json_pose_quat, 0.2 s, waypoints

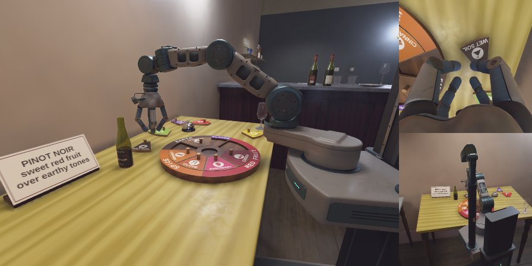R 701 -183 100, 5 -1 -100, 48 -88 3, 34, tips 0 -26 157, 27 0 158, 0 27 158, -26 0 157. Base. Camera 373 599 342, 14 -94 -31, -99 -15 0
{"arm": {"position": [0.701, -0.183, 0.100], "rotation": [0.009, 0.969, 0.246, 0.022], "gripper": 0.034, "thumb": [0.000, -0.026, 0.157], "index": [0.027, 0.000, 0.158], "middle": [0.000, 0.027, 0.158], "ring": [-0.026, 0.000, 0.157]}, "base": [0.000, 0.000, 0.000]}

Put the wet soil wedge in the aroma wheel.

{"arm": {"position": [0.745, -0.207, 0.090], "rotation": [0.022, 0.948, 0.317, 0.029], "thumb": [0.000, -0.027, 0.157], "index": [0.026, 0.000, 0.158], "middle": [0.000, 0.026, 0.158], "ring": [-0.027, 0.000, 0.157]}}
